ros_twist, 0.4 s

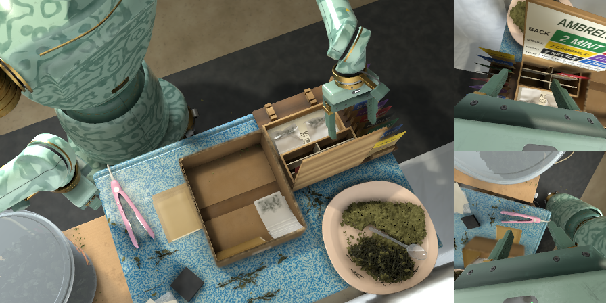R 394 -252 214, -6 0 -100, -100 -8 6, 72. L 691 269 148, 46 -21 -86, -40 -91 1, 88. Base. Camera 795 -219 1147, -25 23 -94, 72 69 -2

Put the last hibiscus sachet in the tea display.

right_twist: {linear: {x: 0.000, y: 0.000, z: 0.000}, angular: {x: 0.00, y: 0.00, z: 0.00}}
right_gripper: {position: 0.072}
left_twist: {linear: {x: 0.021, y: 0.180, z: -0.010}, angular: {x: -0.01, y: -0.04, z: -0.01}}
left_gripper: {position: 0.088}
cmd_vel: {linear: {x: 0.000, y: 0.000}, angular: {z: 0.000}}
